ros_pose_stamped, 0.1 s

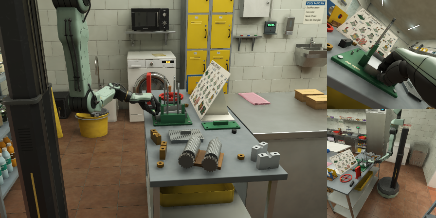R 416 338 892, 50 -2 -87, 86 -4 50, 0, tips 20 50 148, 31 67 150, 9 67 149, -13 45 71. Base. Camera 266 -1195 1460, 12 93 -33, 99 -13 0
pose: {position: {x: 0.4159, y: 0.3384, z: 0.8923}, orientation: {x: 0.700, y: 0.666, z: 0.180, w: 0.186}}
gripper: {position: 0.0000}
thumb: {thumb_x: 0.0199, thumb_y: 0.0504, thumb_z: 0.1478}
index: {index_x: 0.0309, index_y: 0.0665, index_z: 0.1499}
middle: {middle_x: 0.0087, middle_y: 0.0672, middle_z: 0.1494}
ring: {ring_x: -0.0135, ring_y: 0.0452, ring_z: 0.0709}
base: {forward: 0.0000, left: 0.0000, turn_left: 0.000}

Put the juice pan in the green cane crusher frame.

pose: {position: {x: 0.4174, y: 0.3387, z: 0.8918}, orientation: {x: 0.701, y: 0.671, z: 0.170, w: 0.171}}
thumb: {thumb_x: 0.0243, thumb_y: 0.0808, thumb_z: 0.1330}
index: {index_x: 0.0272, index_y: 0.0489, index_z: 0.1428}
middle: {middle_x: 0.0068, middle_y: 0.0511, middle_z: 0.1404}
ring: {ring_x: -0.0135, ring_y: 0.0455, ring_z: 0.0707}
base: {forward: 0.0002, left: 0.0000, turn_left: 0.000}
